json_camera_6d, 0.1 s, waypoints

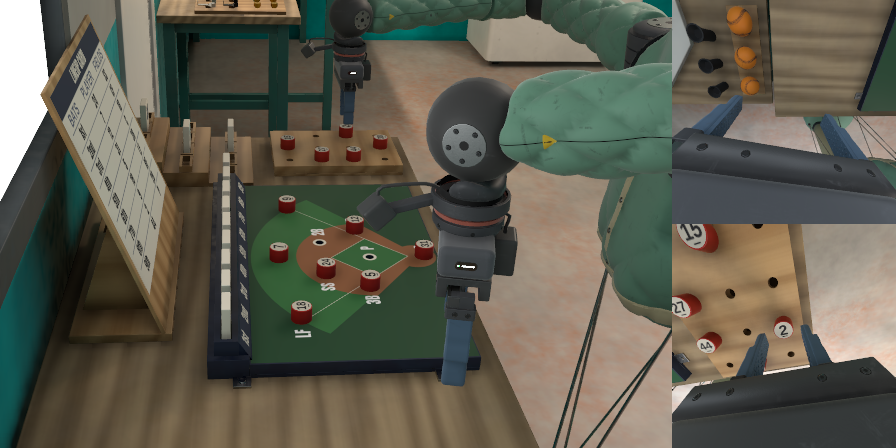R 23 -232 1884, -3 89 45, -11 -45 88, 46. L 113 105 852, -4 89 45, 13 -45 89, 110. Base. Camera 1538, 4 -89 -45
{"right": {"position": [0.023, -0.232, 1.884], "rotation": [-0.993, 0.021, -0.118, -0.115, -0.451, 0.885], "gripper": 0.046}, "left": {"position": [0.113, 0.105, 0.852], "rotation": [-0.991, -0.090, 0.100, 0.130, -0.447, 0.885], "gripper": 0.110}, "base": [0.000, 0.000, 0.000]}

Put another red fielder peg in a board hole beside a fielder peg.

{"right": {"position": [0.022, -0.213, 1.894], "rotation": [-0.993, 0.014, -0.115, -0.109, -0.454, 0.884], "gripper": 0.046}, "left": {"position": [0.113, 0.106, 0.851], "rotation": [-0.991, -0.091, 0.100, 0.130, -0.447, 0.885], "gripper": 0.110}, "base": [0.000, 0.000, 0.000]}
